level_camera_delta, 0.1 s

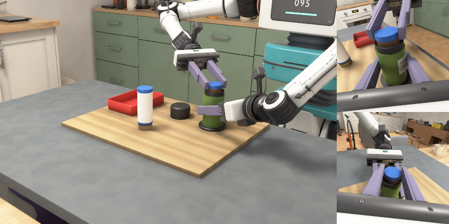R 130 290 1003, 30 26 -92, -95 0 -31, 42. L 125 366 1012, -51 31 81, 85 0 53, 57. Base. Camera 431, 0 35 94, 100 -1 0

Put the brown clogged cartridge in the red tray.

R500500500500500500462 L500500500500500500490
